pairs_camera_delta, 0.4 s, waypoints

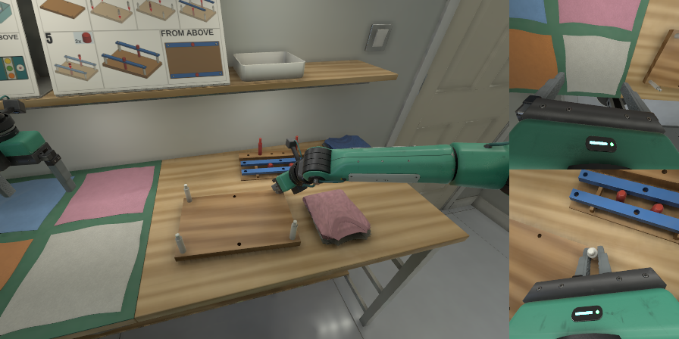R 77 53 715, -38 31 87, 80 -37 47, 15. L -455 38 457, 0 79 62, 99 -8 10, 110. Base. Head -7 38. Camera 532, 0 -79 -61

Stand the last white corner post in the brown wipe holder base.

R: position x=+0 y=+0 z=+0 rotation rx=+0.0 ry=+0.1 rz=+0.0 grip=+19 | L: position x=+0 y=+0 z=+0
